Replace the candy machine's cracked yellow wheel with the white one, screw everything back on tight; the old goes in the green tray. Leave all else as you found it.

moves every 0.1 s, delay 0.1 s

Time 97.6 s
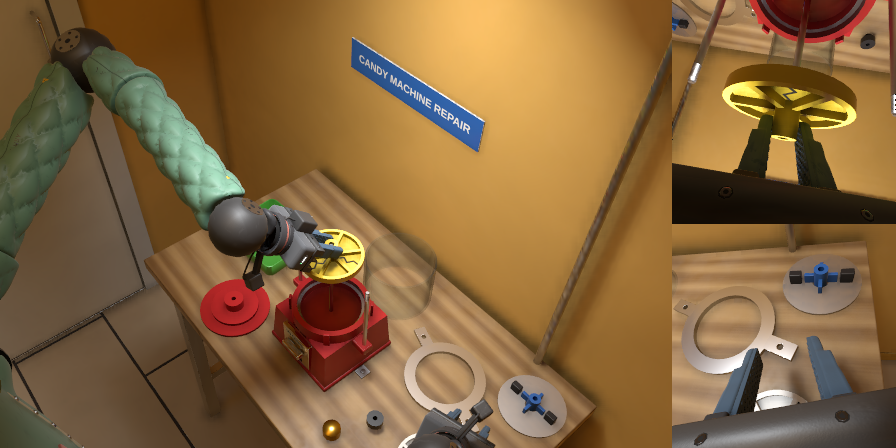C547 R560759375543565563583500444044e537709217 L502705431565565540448499585023e384661504

R465501482501494500500 L498465502e495488497
R472500485501495500500 L494471509e489493500
R479499489500497500500 L489479518499498500500e482499505
R488500495 L482492532499497500500e471509511
R495499499500499500500 L477502543500497500500e463516515
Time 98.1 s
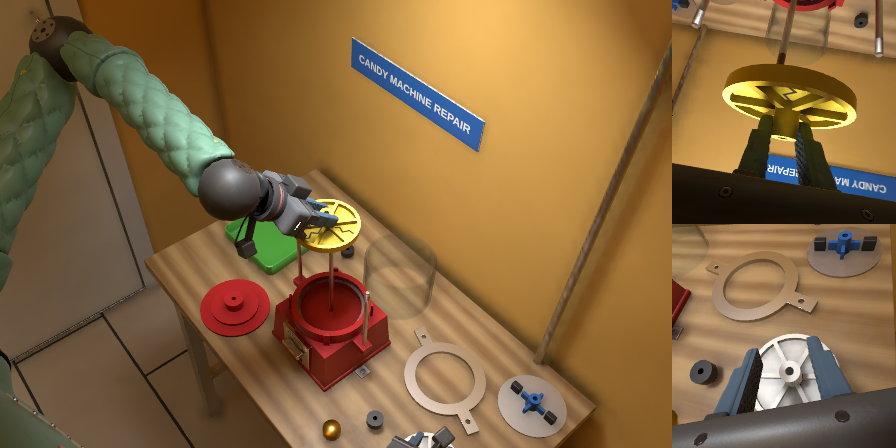C547 R545759366537564567588500452044e529710205 L499691437564565541446500584023e377655504

L475511547500496500500e460522517
L475515545500496500500e462523514
L475520544500495500500e462524513
L476522542500495500500e464525511
L476525541500495500500e466526509
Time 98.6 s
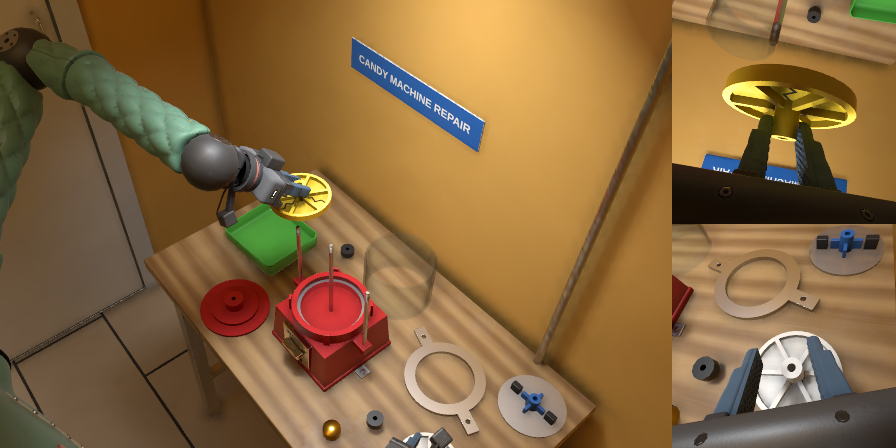C547 R544759366536564568588500452044e528710204 L486699462561565545440500580023e353665511

L477528541500495500500e467527508
L478531540500495500500e469526506
L478533537500495500500
L480536533500495500500
L482539531501495500500
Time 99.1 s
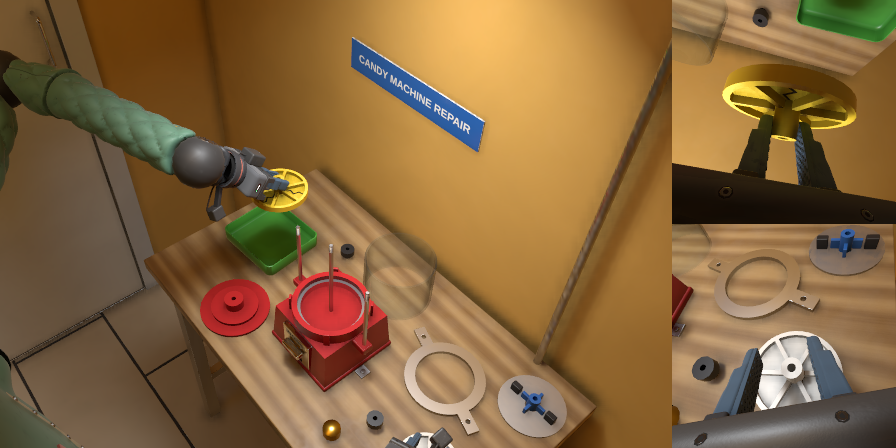C547 R544759366536564568588500452044e528710204 L474717483556565551433500574023e334679515

L484543528501495500500
L486545524500495500500e488522502
L488547519500496500500e492521502
L491547514500496499500e498521502
L494542508500497499500e503518502
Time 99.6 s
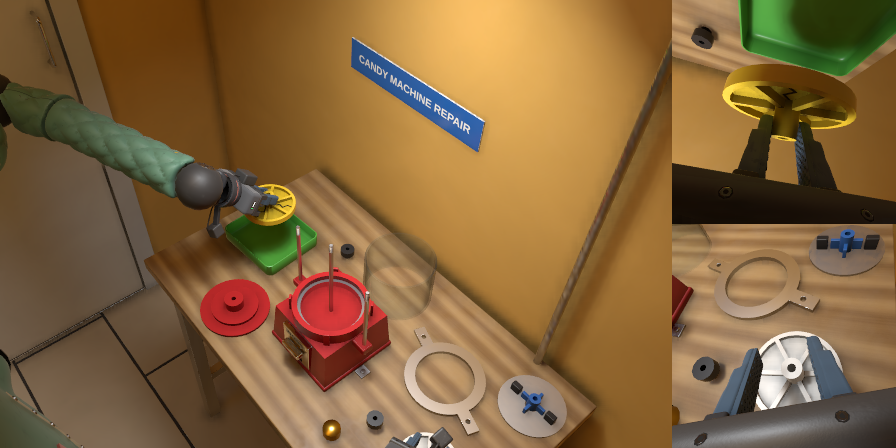C547 R544759366536564568588500452044e528710204 L467742496552565556427500568023e324693516

L496535504501498500500e507514502
L497526502
L498517500500499500500
L499508500
hold
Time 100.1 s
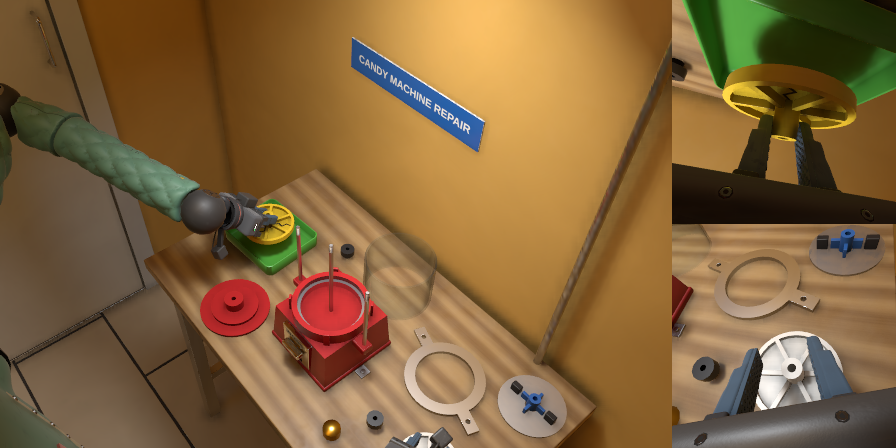C547 R544759366536564568588500452044e528710204 L465758498550565558425500566023e324700517

hold
hold
R499509499 L501505501
R500519499 L502513503
R500521499 L501519503
R499518500 L500520501500500499500
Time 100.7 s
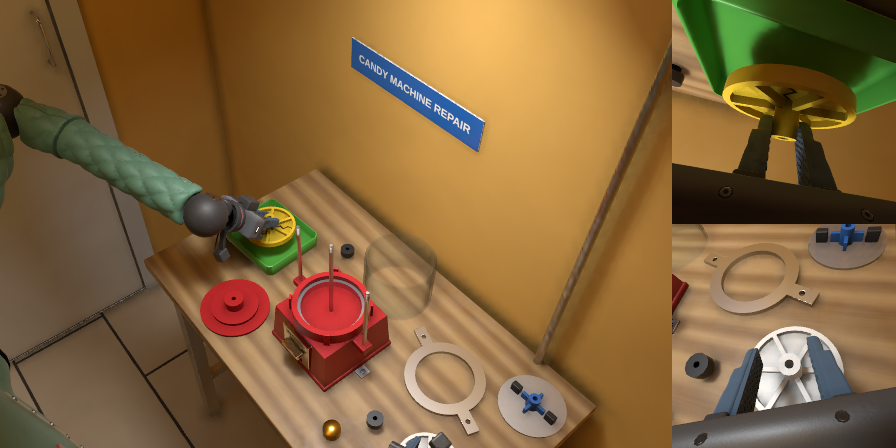C547 R545764366537564568588500452044e528711204 L466761499550565558425500566023e325701517

R498515500 L499516500
R499510500500500499467 L498511500
R499504499 L499507500
R499500499 L499505500500500500521
L499503499
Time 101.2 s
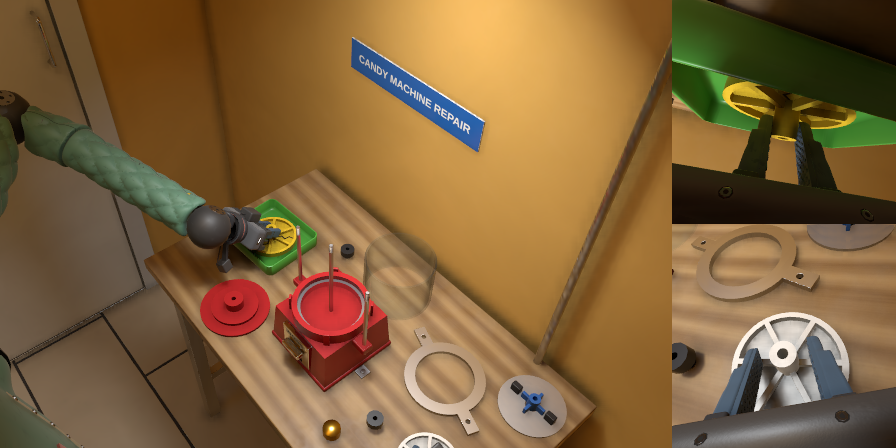C547 R545771366537564568588500452044e529712205 L467769499550564558425500566023e326705517

hold
L499499500
hold
hold
hold
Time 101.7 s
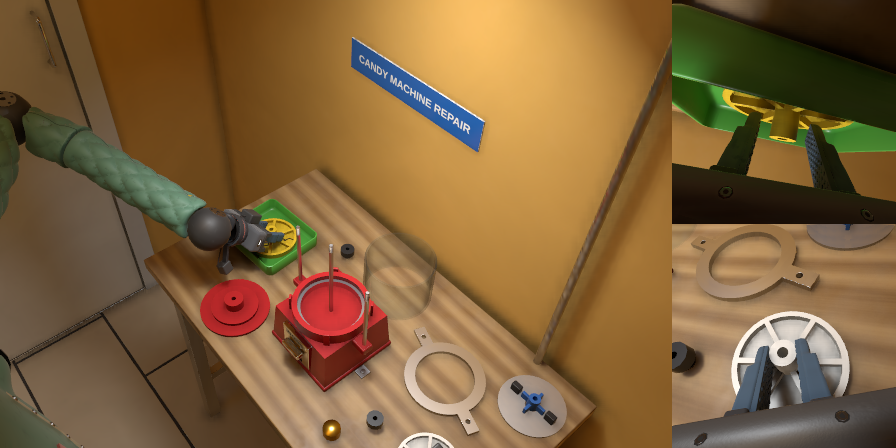C547 R545772366537564568588500452023e529712205 L466771499550564558425500566044e327706517

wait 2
R499487500 L499486500e502491500
R499475500 L500474499e501486500
R498461502500501500500 L505469496497499502500e507486501
R496452504500502500500 L512471492493498504484e521485501
R494448508499503500500 L524475486489497506500
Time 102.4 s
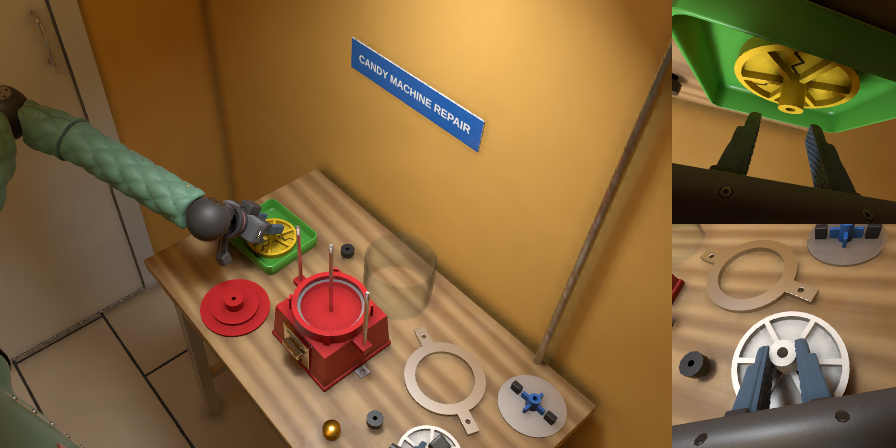C547 R544762366537564567588500452022e528711204 L467762499549566557424501565044e327701517

R492446512499503500500 L533479481486496507500
R490449516500503500500 L535485480485495508500
R487450519501503500500 L534487479485495509500
R484451523500503500500e523479535 L533488479484495509500e551487496
R482455526500503500500e524476541 L530490481485495509500
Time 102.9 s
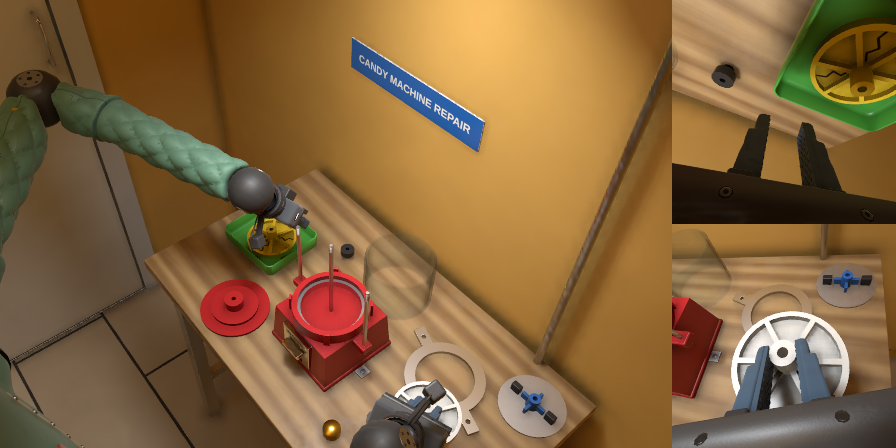C547 R540734374541564565585500447022e535704213 L485752489535584541419505558028e351692518

R480456529500503500500e524475546 L529490481486494509500
R479459530500503500500 L530491480486494509500
R478461532500504499500 L533491478486494510500
R478464534500504499500 L534492478486494510500
R476464536500503500500 L534490479487495509500e551501485
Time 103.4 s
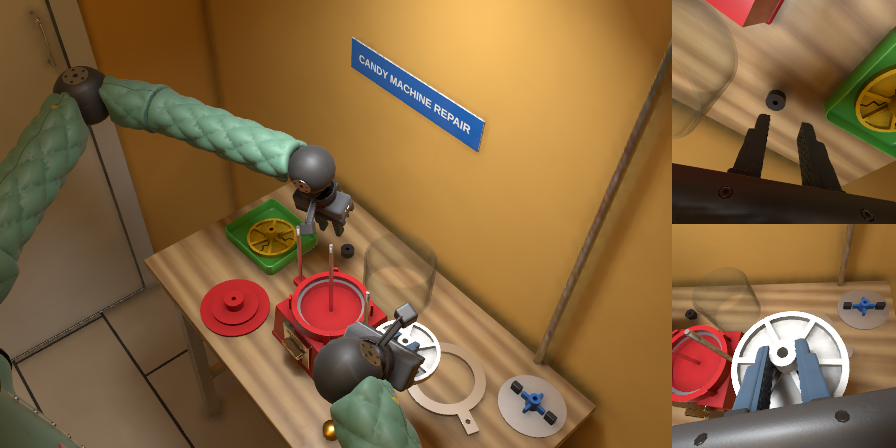C547 R530712389545565562581500441022e547690238 L503747478515597518412505547028e376688513

R474466537501503500500 L532491480490496508500e547500484
R474469537501504500500 L525492484493497506500e540502485
R473472539500503499500 L518494488495497504500
R472474541500503499500e503473561 L509496494
R472478541501503500500e499475559
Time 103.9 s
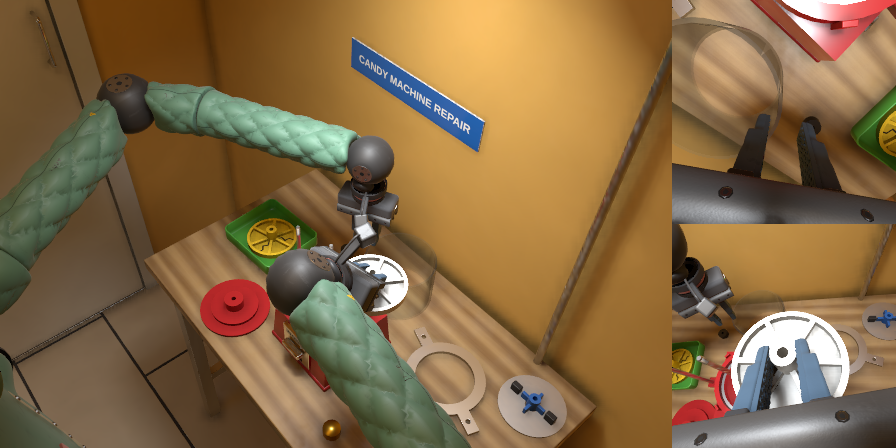C547 R516695410549565559577500436022e552673270 L519744469500600501408500540028e398687506

R472484540501502500500e496480558 L499498500
R475494536500502499500
R481506527
R487516518501501500500
R494518508
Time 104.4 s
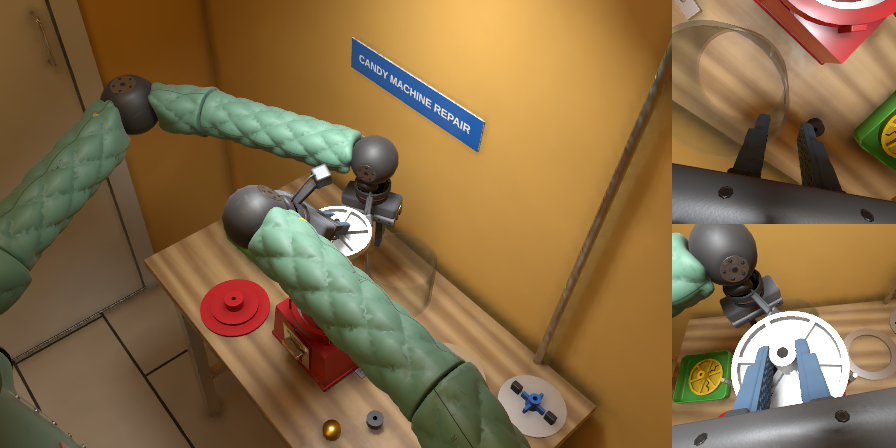C547 R503690430552564556574499433022e550662298 L520744468500600500408500539028e399687506

R498515501
R499508499
R499501499
hold
hold
hold
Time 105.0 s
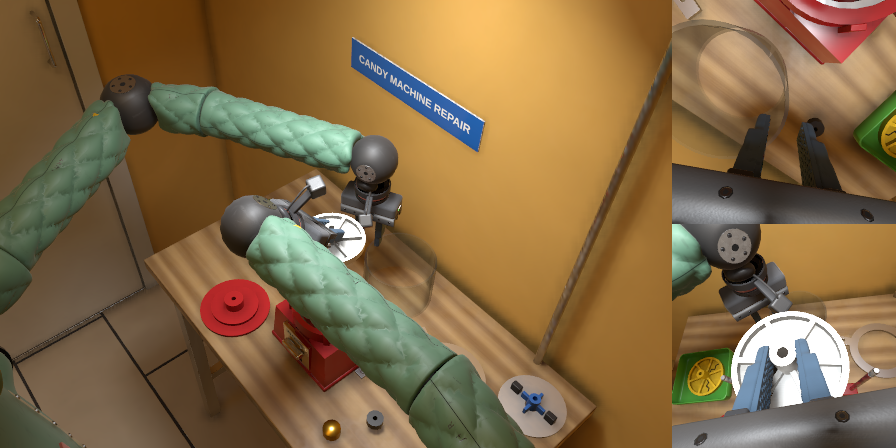C547 R502697432552564557574500433022e550665302 L520744468500600500408500539028e399687506

R499500499
R498502499500500499500
R498503499
R499503499
R499503499
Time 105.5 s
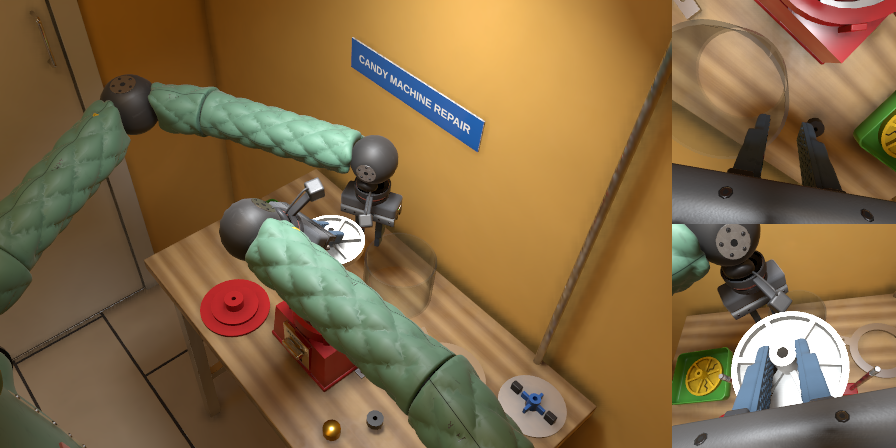C547 R501699432552564557574499433022e551665303 L520744468500600500408500539028e399687506

R499504499
R499504499
R499504499
R499504499
R499503500
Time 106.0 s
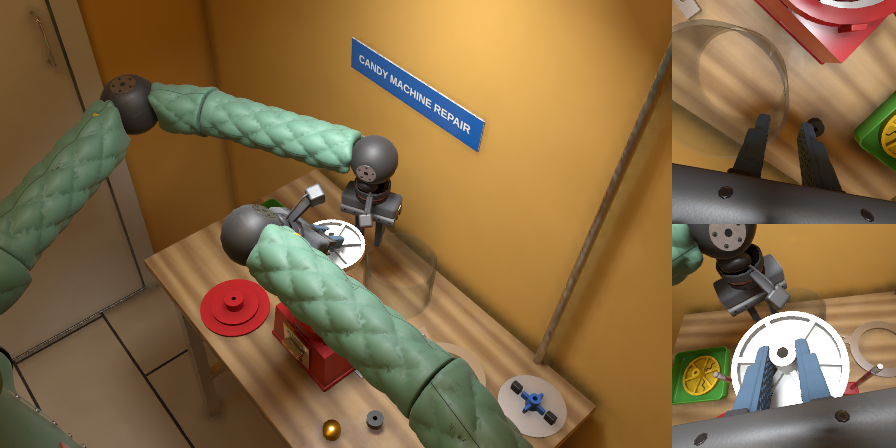C547 R502701432552564557574500432022e551667303 L520744468500600500408500539028e399687506

R499501500
hold
hold
hold
R499510499
R499523499
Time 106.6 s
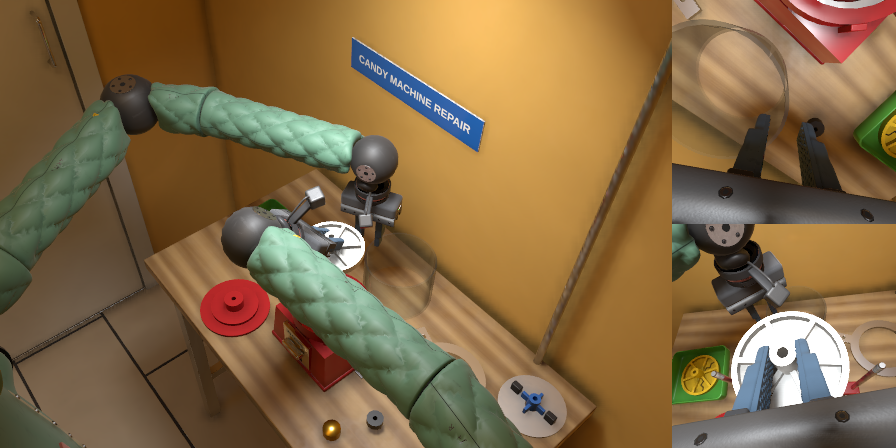C547 R502703432552564557574500432022e551667303 L520744468500600500408500539028e399687506

R499532499e505519505
R499537499e505521506
R498540499
R499540499
R499539500
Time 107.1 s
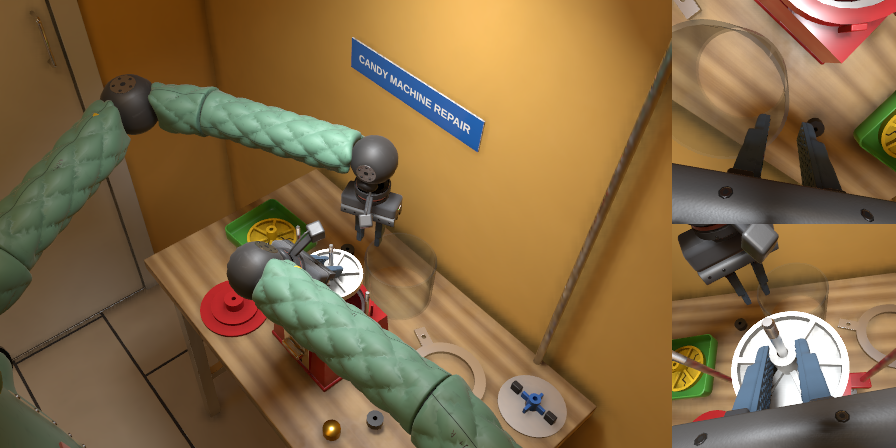C547 R501723432552564557574500433022e554676306 L520744468500600500408500539028e399687506

R499537500
R499534499
R499527499
R499520499
R499513499
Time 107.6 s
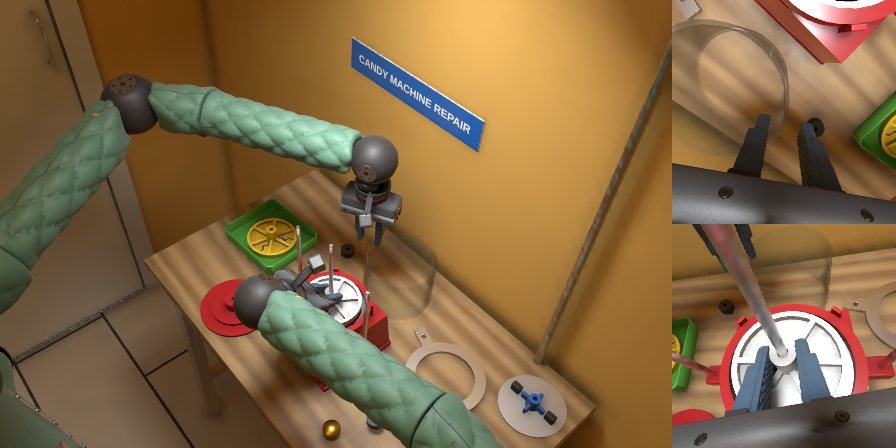C547 R502742432552564557574500432022e556688309 L520744468500600500408500539028e399687506

R499510499
R499507499e500506502
R499504500e500504502
Re500503501
hold
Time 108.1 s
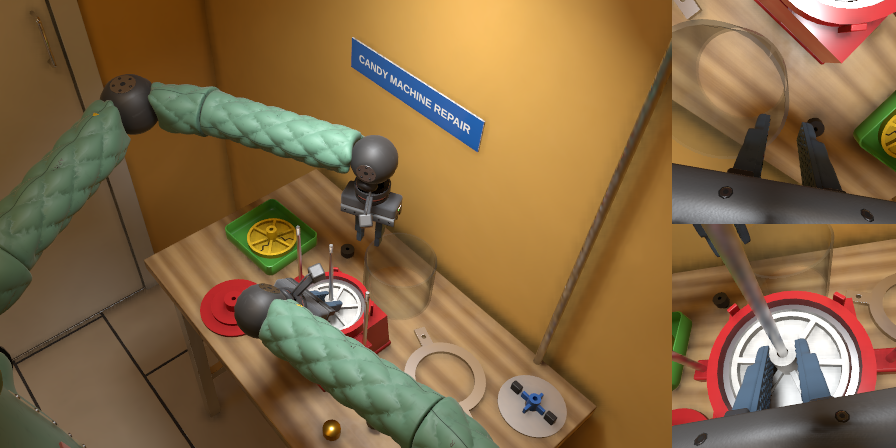C547 R501747432552564557574500432022e556691309 L520744468500600500408500539028e399687506

hold
R499499499500500500522
hold
hold
hold
R499496500500500500540
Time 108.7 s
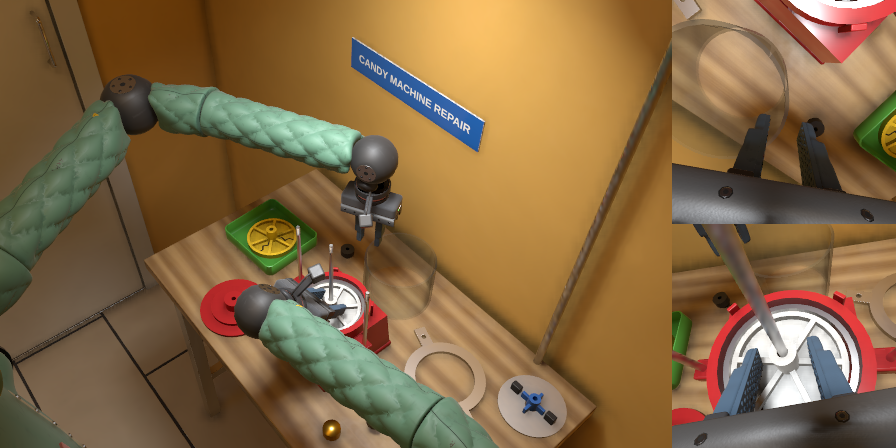C547 R501747432552564557574500433044e556691309 L520744468500600500408500539028e399687506

R499485500500500500540
R499472499500500499540
R499460499501500499525
R499453499
R500450500
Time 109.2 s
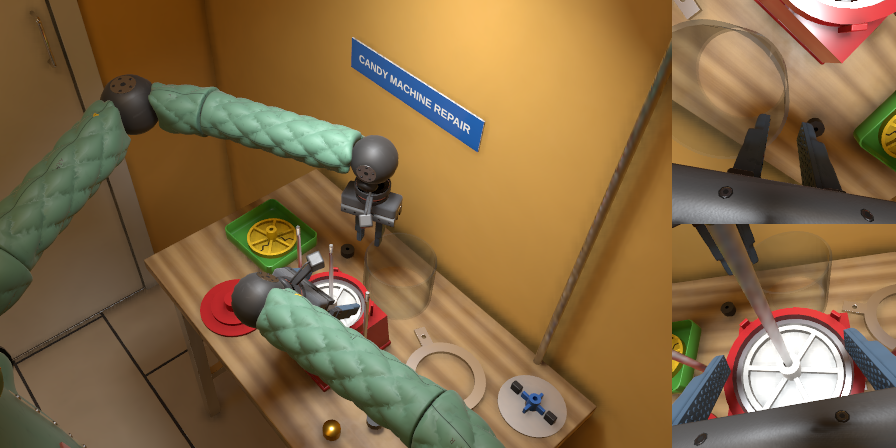C547 R501736432553563557574500433109e555685308 L520744468500600500408500539028e399687506

R500450500
R499450500e494474494
R499450500
R499454500
R501462499
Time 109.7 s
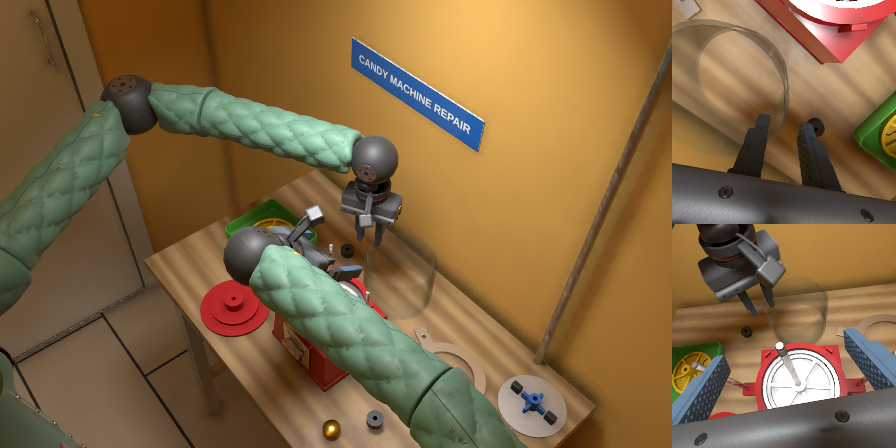C547 R502709432553563557574500432109e552670304 L520744468500600500408500539028e399687506

R509471499500501500500
R519483499
R532497497500501500500
R543508495
R547517493500501500500
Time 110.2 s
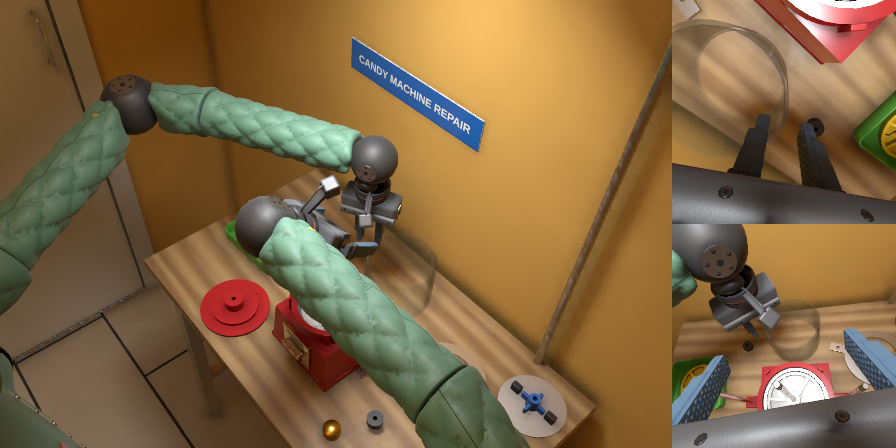C547 R510697432553563556573500432109e551667297 L520744469500600500408500539028e399687506

R545521491500502500500
R545524489500502500500e506524473
R544526488500502500500e504522475
R543525487500502500500
R542527486500502500500
